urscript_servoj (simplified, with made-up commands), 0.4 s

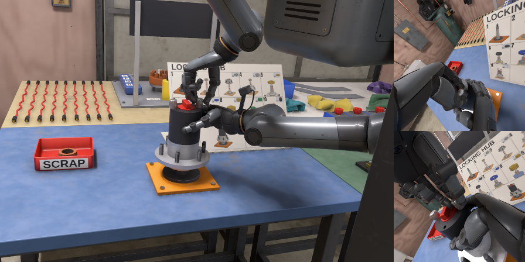R joints -23 -3 -31 95 -20 -2 89, 479 20 169, 43 85 -29, 88 -47 -5, 76, tips 10 1 123, 28 93 125, 6 95 125, -17 96 121. L joints 106 21 -121 115 65 -73 158, 471 -13 233, 1 0 -100, -81 -58 -1, 15, tips 17 -27 124, 25 -60 125, 6 -58 125, -13 -40 67. Torso joints 908. Base. Camera -294 539 505, 76 -55 -36, -56 -83 8
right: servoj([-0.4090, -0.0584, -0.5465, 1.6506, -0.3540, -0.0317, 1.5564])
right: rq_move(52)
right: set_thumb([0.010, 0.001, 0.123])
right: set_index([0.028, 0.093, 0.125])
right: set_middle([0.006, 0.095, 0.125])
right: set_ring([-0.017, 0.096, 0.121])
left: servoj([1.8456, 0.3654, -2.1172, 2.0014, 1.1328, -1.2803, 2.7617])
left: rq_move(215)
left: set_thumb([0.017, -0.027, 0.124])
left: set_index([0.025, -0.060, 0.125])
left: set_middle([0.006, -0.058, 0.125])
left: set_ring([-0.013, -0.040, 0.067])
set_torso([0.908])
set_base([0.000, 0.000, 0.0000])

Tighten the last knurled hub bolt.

right: servoj([-0.4134, -0.0534, -0.5504, 1.6636, -0.3542, -0.0379, 1.5611])
right: rq_move(91)
right: set_thumb([0.018, 0.043, 0.119])
right: set_index([0.027, 0.069, 0.124])
right: set_middle([0.004, 0.082, 0.124])
right: set_ring([-0.017, 0.089, 0.122])
left: servoj([1.7917, 0.6209, -2.2587, 2.1315, 0.4626, -0.9342, 2.2919])
left: rq_move(255)
left: set_thumb([0.021, -0.066, 0.106])
left: set_index([0.024, -0.042, 0.116])
left: set_middle([0.006, -0.040, 0.114])
left: set_ring([-0.013, -0.040, 0.062])
set_torso([0.907])
set_base([0.000, 0.000, -0.0001])
